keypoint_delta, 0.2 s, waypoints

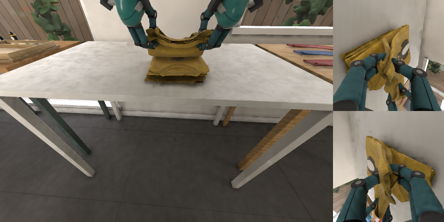R 112 79 414, -22 74 64, 24 68 -69, 3, tips 0 -10 144, 12 9 146, -12 9 145. L -43 75 419, 30 73 62, 33 -69 65, 4, tips 0 10 143, 12 -11 145, -12 -10 145. Base. Head 3 42. Camera 185, 0 67 74, 100 0 0

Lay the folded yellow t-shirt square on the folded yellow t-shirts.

R499513489502502499500496505t500522488i500483492m500485492 L499513490500502497503496503t500482491i500515493m500514494 B500500500
